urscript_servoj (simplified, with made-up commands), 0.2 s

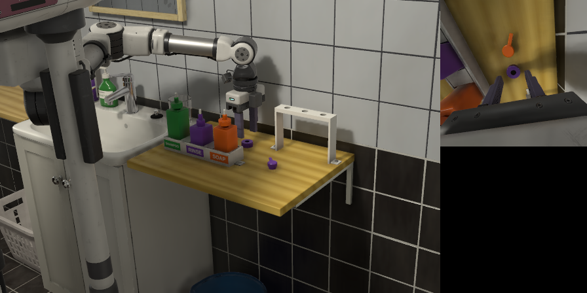R joints -22 97 96 98 84 83 32, 715 -232 764, 1 0 -100, 96 -28 0, 46. Torso joints 503. Base. Camera -685 -855 1363, 82 42 -39, 43 -90 -5
servoj([-0.3894, 1.6991, 1.6740, 1.7026, 1.4621, 1.4537, 0.5554])
rq_move(148)
set_torso([0.503])
set_base([0.000, 0.000, 0.0000])

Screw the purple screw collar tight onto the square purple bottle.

servoj([-0.3873, 1.6785, 1.6983, 1.7055, 1.4854, 1.4320, 0.5515])
